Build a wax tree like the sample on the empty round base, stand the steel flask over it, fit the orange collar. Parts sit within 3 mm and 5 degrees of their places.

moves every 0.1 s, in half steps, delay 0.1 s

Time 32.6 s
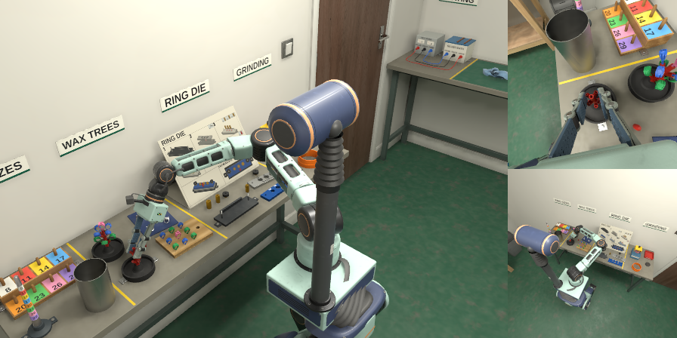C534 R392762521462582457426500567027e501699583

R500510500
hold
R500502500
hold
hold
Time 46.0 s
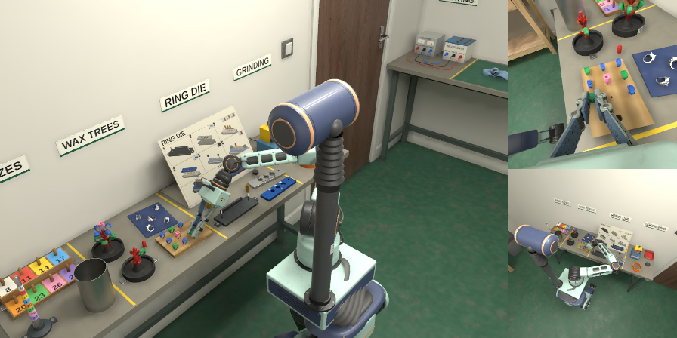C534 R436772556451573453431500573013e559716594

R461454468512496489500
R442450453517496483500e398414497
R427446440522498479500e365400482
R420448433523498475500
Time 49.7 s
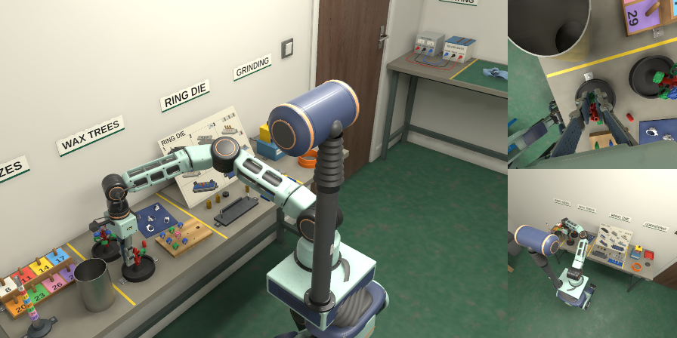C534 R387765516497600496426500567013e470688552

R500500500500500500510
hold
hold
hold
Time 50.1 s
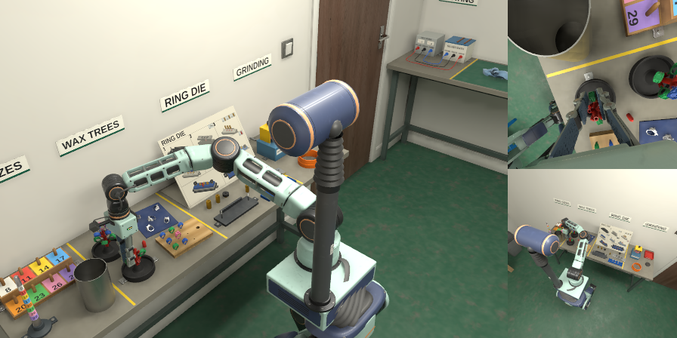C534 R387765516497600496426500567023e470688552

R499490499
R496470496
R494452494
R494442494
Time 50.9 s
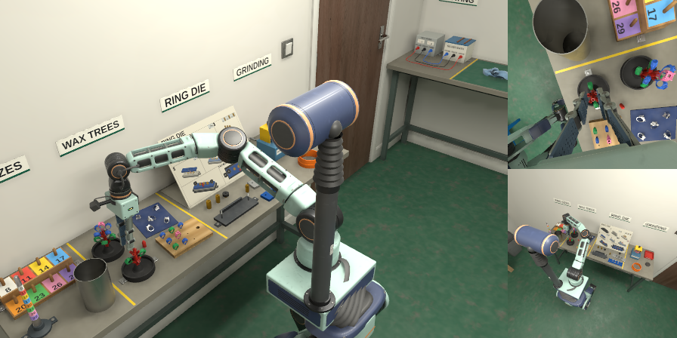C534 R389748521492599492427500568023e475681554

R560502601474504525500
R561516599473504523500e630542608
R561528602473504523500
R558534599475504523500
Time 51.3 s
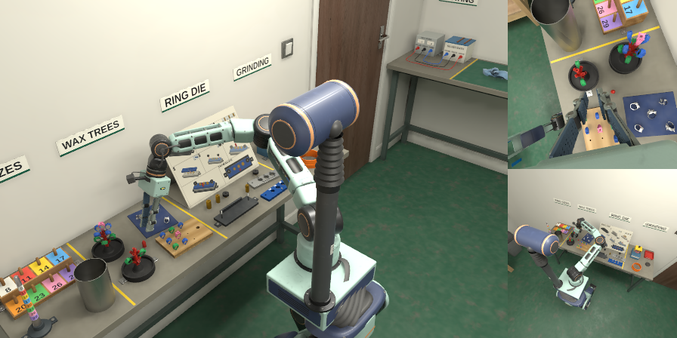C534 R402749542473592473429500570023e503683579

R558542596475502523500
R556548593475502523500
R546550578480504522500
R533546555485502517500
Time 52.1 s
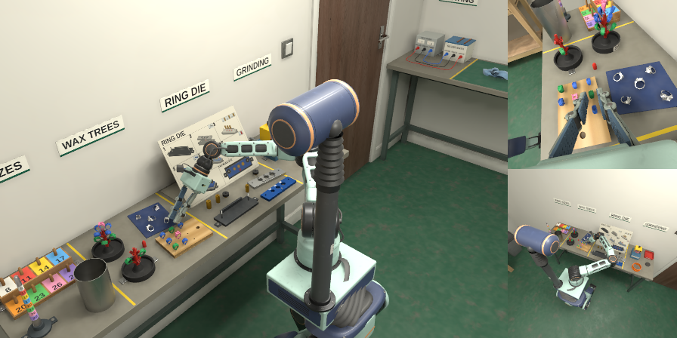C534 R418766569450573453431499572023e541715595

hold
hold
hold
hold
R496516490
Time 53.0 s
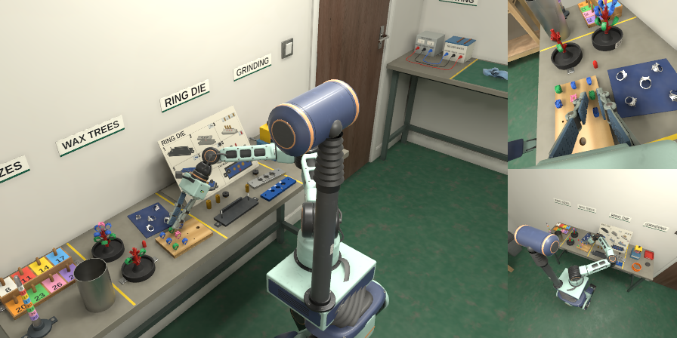C534 R417771566450573453432500573023e539717595

R492516491
hold
R499502499
hold
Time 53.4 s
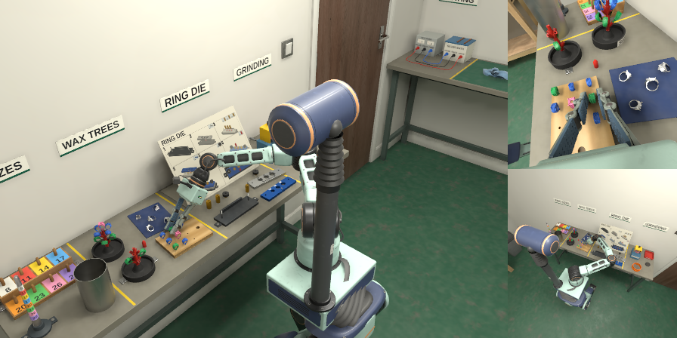C534 R415775564450573453432500573023e537719595

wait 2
R500498500500500500489
hold
R500500500
hold
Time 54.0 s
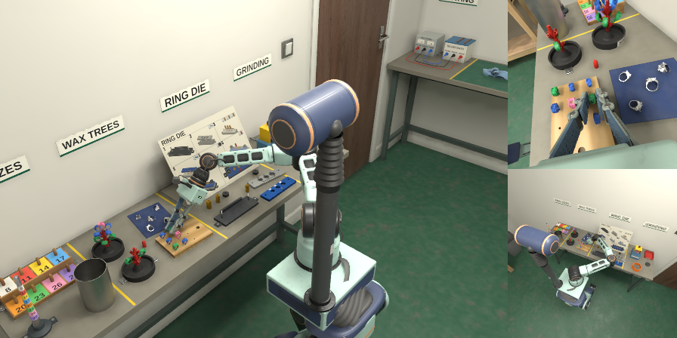C534 R415775564450573453432500573013e537719595

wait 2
R500492500
R500482500
R500478500
R500478497501504499500
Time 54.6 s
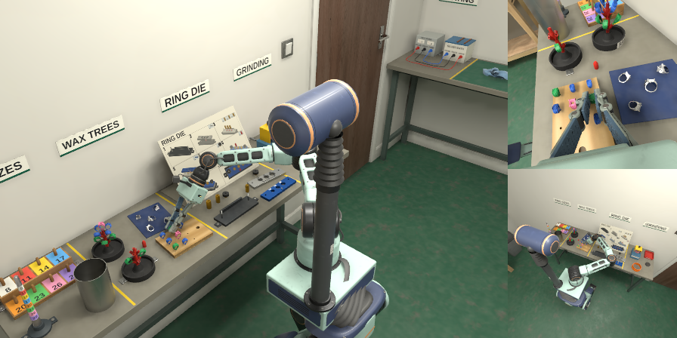C534 R414773564450573453432500573013e537718595

R493470490503512494500
R485460478506522492500
R475458465509536486500e475392482
R469456453512548480500e451358463
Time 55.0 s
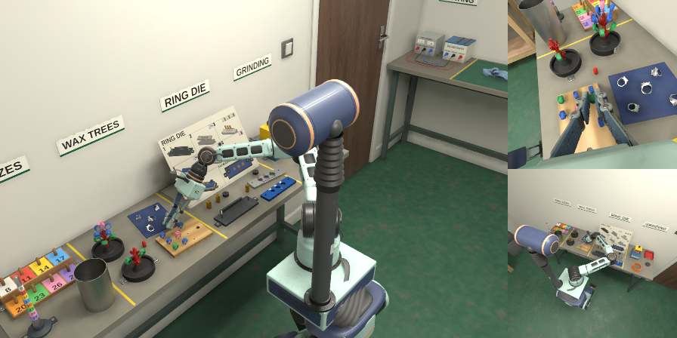C534 R413766562449576460438500579013e537708595

R466458447512552478500
R465462448508554476500
R466464450503556475500
R466466447502558473500
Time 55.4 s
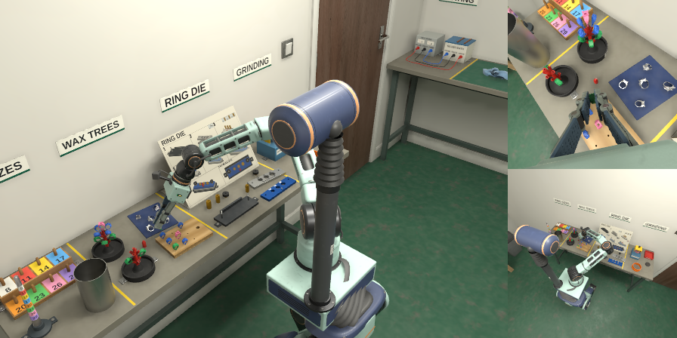C534 R406757551452587486472500596013e522677583

R467468448501556475500
R466470447499556473500
R467472448495556474500
R466472447494556476500
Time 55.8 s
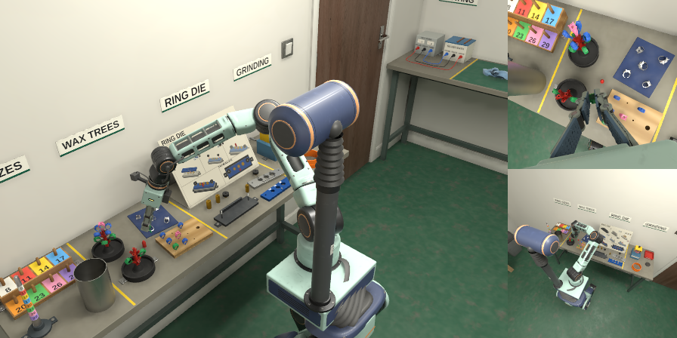C534 R399750540469595505515500599013e502663564

R469476447491554476500
R472482450488548478500
R476486460490540484500
R482492473493530490500
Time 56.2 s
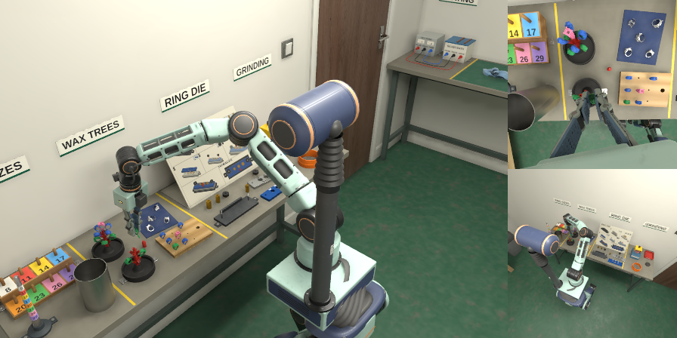C534 R392744529489599506553500585013e483666549

R488496481494520494500
R495502491496510496500
R497502497499504499500
hold
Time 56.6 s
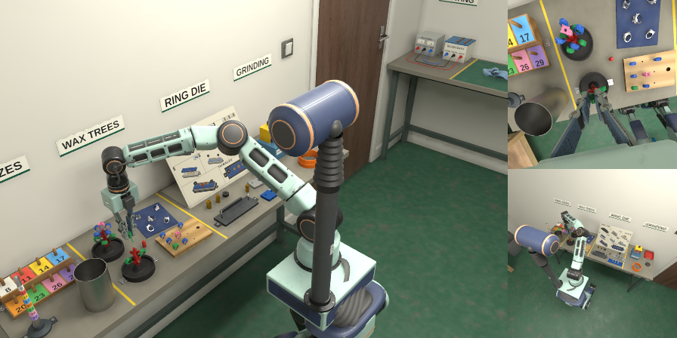C534 R389743524496600504566500575013e476670544

hold
R500500500
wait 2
R487512512
R475530523
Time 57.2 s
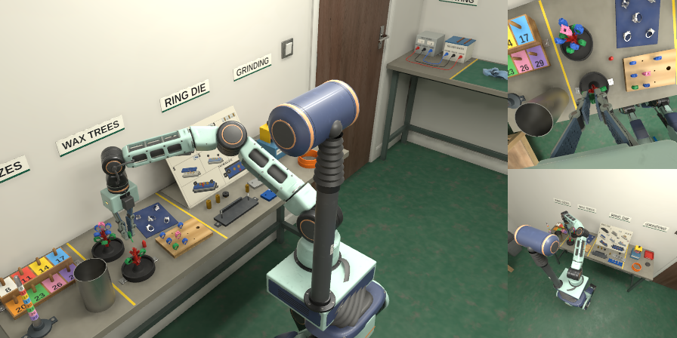C534 R389744524496600504567500574013e476670544

R474552525
R480564519
R490564510
R499558501
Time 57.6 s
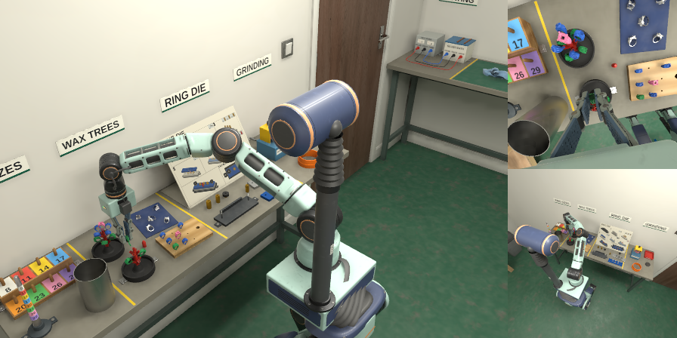C534 R384753529497600503567500574013e472677545

R506540494
R507522493
R509512495
R507510493
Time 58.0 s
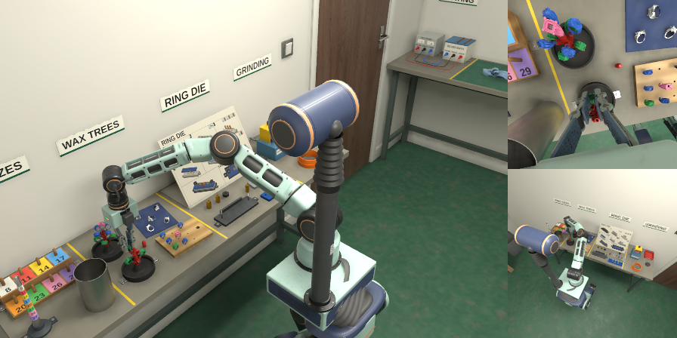C534 R384763528497600504567500574013e471679546

R507512493
R507510493
R504506496
hold
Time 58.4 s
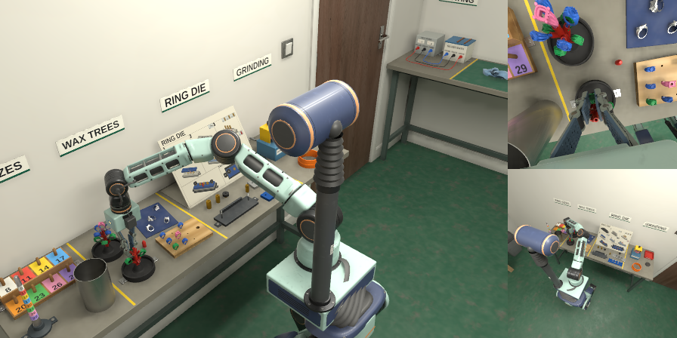C534 R386765527496600504567500574013e472679547

hold
hold
hold
R500500500500500500510
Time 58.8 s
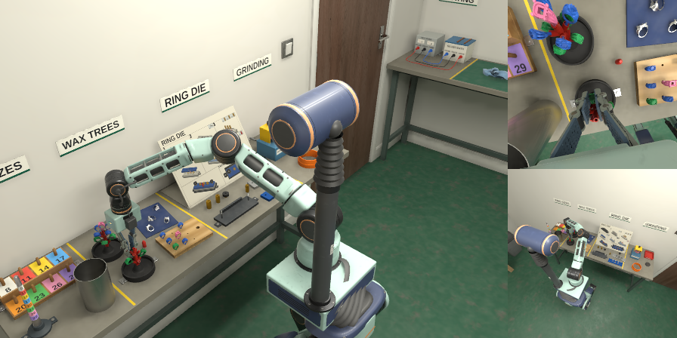C534 R386765527496600504567500574013e472679547

hold
hold
hold
R499488501
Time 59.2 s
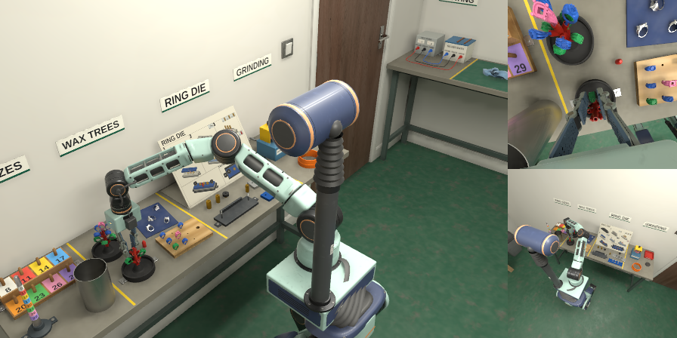C534 R386766527496600504567500574023e472679547

R496470504
R496452504
R496442504e506488497
R507438510503488506500
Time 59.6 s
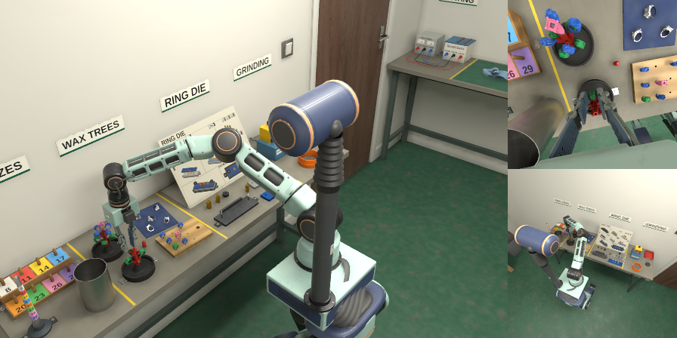C534 R385758527496600504567500574023e472677546

R528440521508470512500
R547452527512454519500
R557474528514444523500
R560498531511440526500
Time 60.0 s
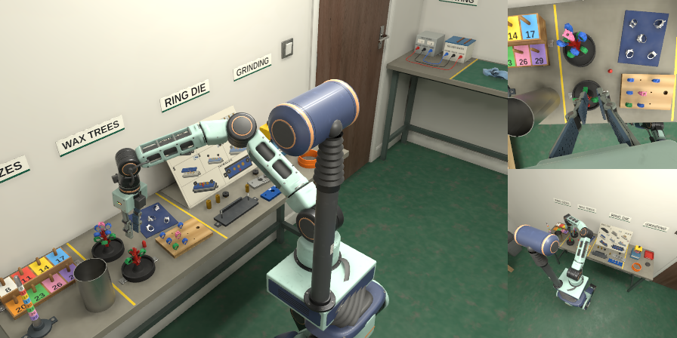C534 R392747532484598508546500589023e484667552

R560510531508438526500
R561518530504438527500
R560524526501440527500e615524581
R560528528498440527500
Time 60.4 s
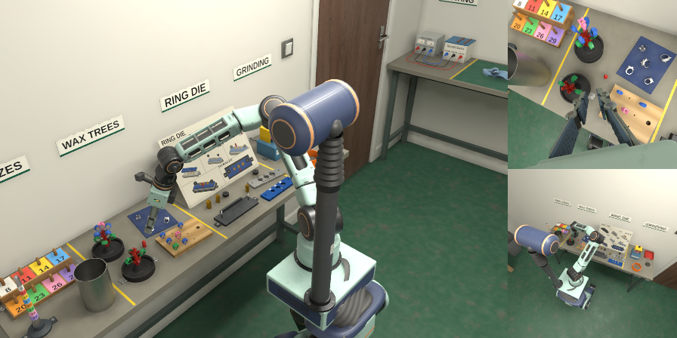C534 R406749538461592500500500600023e509659565

R559532530495440527500
R559536530491440525500
R559542527488440525500
R549544522488446522500
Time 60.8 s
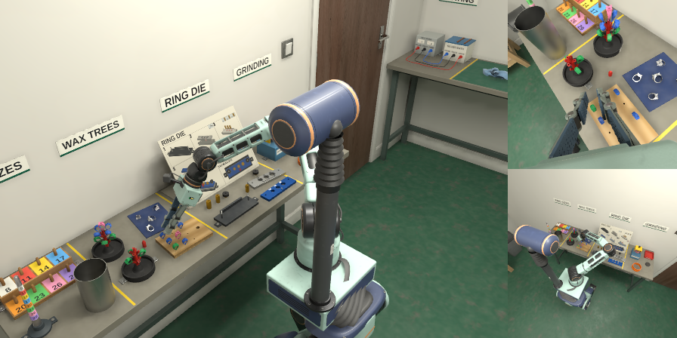C534 R419756544449582475455500590023e534677585

R535542514490458515500
R522538506493470510500
R510528502496484504500
R503516497
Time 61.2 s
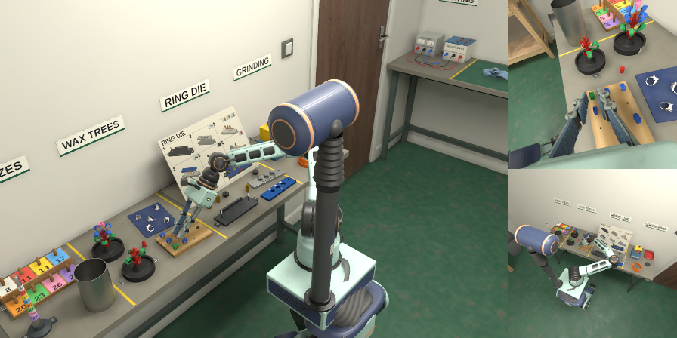C534 R426764547450573454433500574023e547707594

R500508497500498500500
hold
hold
hold
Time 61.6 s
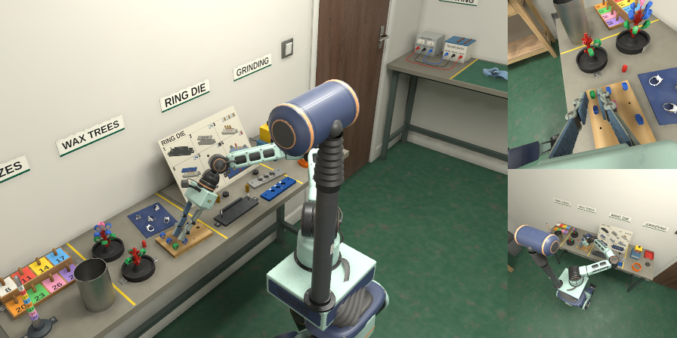C534 R426766546450573453431500573023e547710595

hold
R494516494
R492532488
R488536484
R485530484
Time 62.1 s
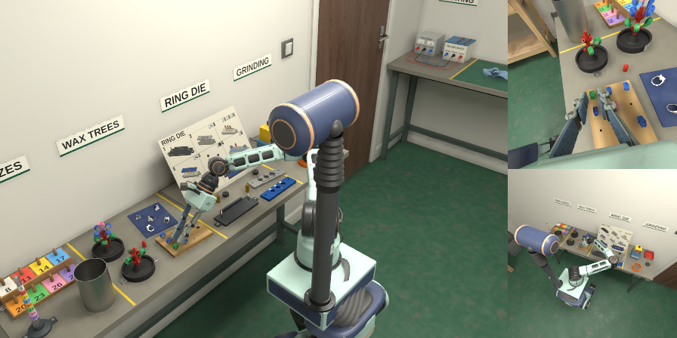C534 R425770545450573453431500573023e545711595

R488524487
R490514493
hold
R499502499
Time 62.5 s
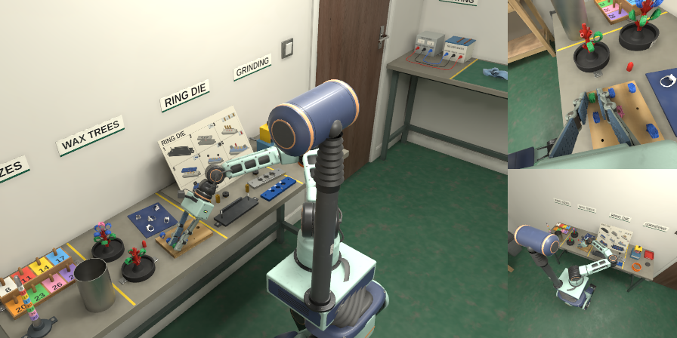C534 R422774542450573453431500573023e542712595

hold
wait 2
R500500500500498500489
hold
hold
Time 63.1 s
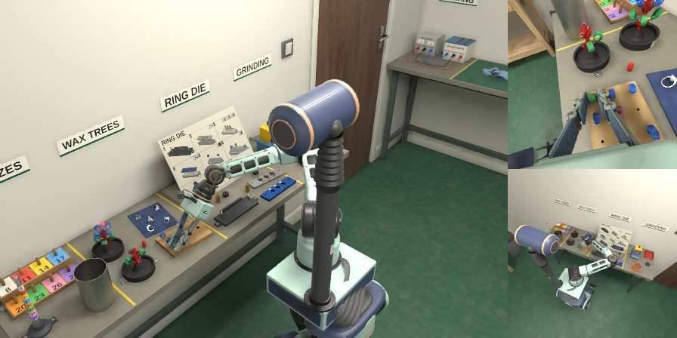C534 R422775542450573453431500572023e541713595

hold
hold
hold
R501492499
R501482499
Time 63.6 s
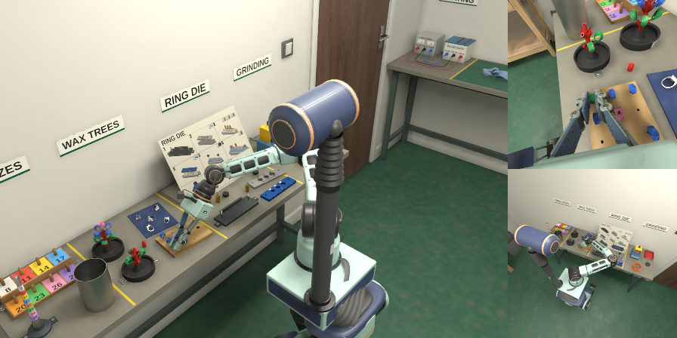C534 R422775542451573453431500572013e541713595

R501476499
R499474499501498499500
R490466493506486494500
R482458484509470492500
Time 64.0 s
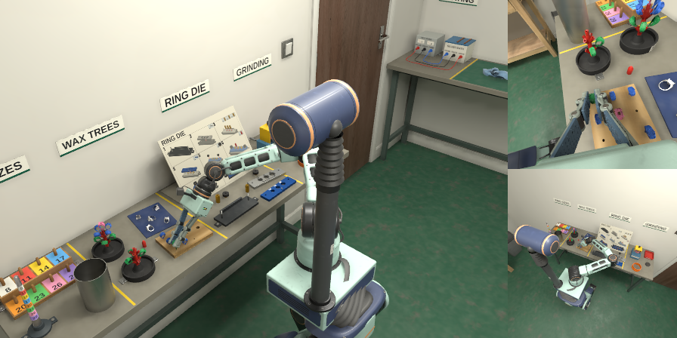C534 R422770542451573453430500572013e541710595

R475452477514456489500
R468450472519446488500
R465454469522442488500
R464456468524440491500
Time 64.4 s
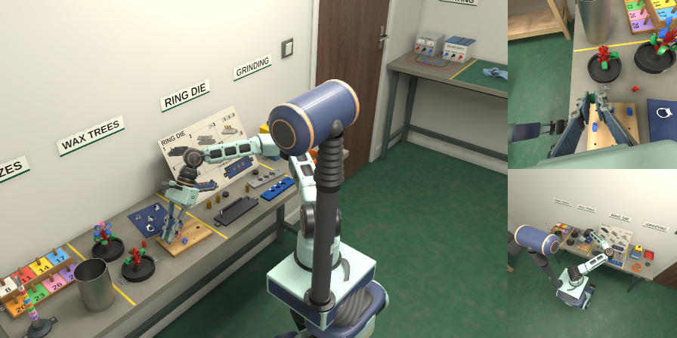C534 R417760538472582449412500547013e522704592

R465460467526440495500
R465462469527440496500
R465466472527440499500
R464468471527440502500
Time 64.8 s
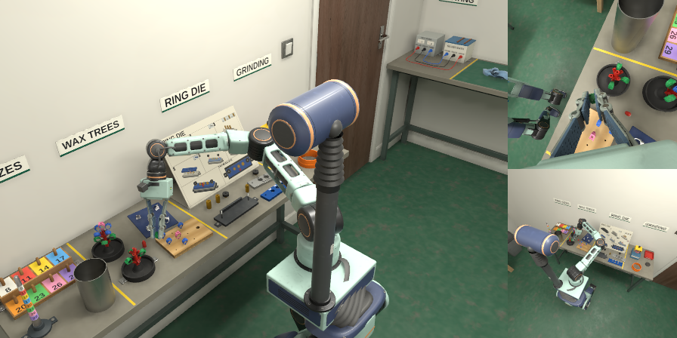C534 R409751531499591459400500503013e495696580

R464472471525442506500
R464472471527440511500
R464478474524440513500
R465482475521444513500
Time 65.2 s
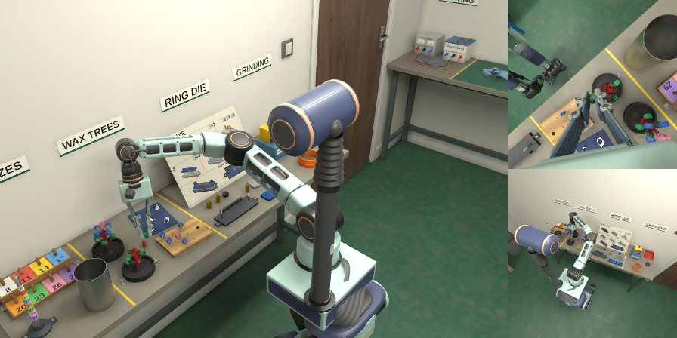C534 R401744525510597480409500458013e478690563

R471494478517454512500
R478502482512466510500
R488510490507480507500
R494512497503490506500
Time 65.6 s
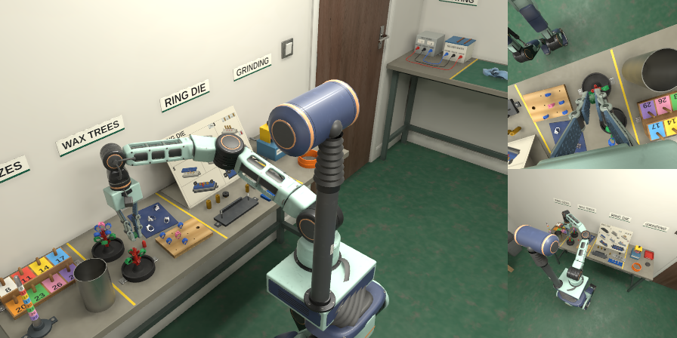C534 R395742520506600495430501429013e472687554

R499508499
hold
R500500500500500500500
hold
